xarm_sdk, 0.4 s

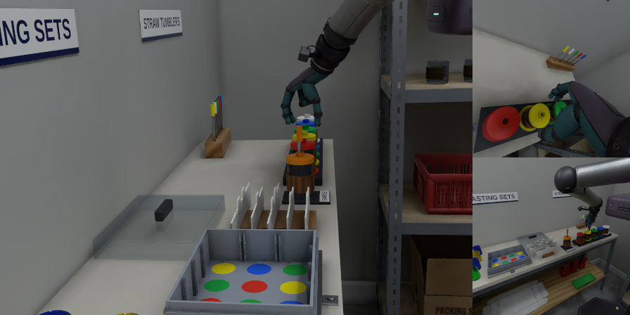R 430 -81 131, -4 -2 -100, 80 -59 -3, 67, tips 15 5 124, 24 87 125, 6 87 125, -10 41 61, -22 39 56. Base. Camera 374 1251 385, 16 -95 -25, -99 -16 -5
arm.set_servo_cartesian([430.3, -81.1, 131.1, -178.6, 2.2, 53.6])
arm.set_gripper_position(597)
arm.move_thumb(14.7, 4.8, 124.3)
arm.move_index(24.1, 87.2, 125.2)
arm.move_middle(5.8, 87.2, 124.9)
arm.move_ring(-10.0, 40.6, 61.4)
arm.move_little(-21.6, 39.5, 56.4)
base.move(0.0, 0.0, 0.0)

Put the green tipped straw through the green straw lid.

arm.set_servo_cartesian([430.1, -81.6, 140.1, -178.5, 2.2, 53.5])
arm.set_gripper_position(576)
arm.move_thumb(14.6, 6.3, 124.4)
arm.move_index(24.1, 86.9, 125.1)
arm.move_middle(5.8, 86.7, 124.9)
arm.move_ring(-10.0, 40.5, 65.9)
arm.move_little(-20.9, 38.9, 59.3)
base.move(0.0, 0.1, 0.0)
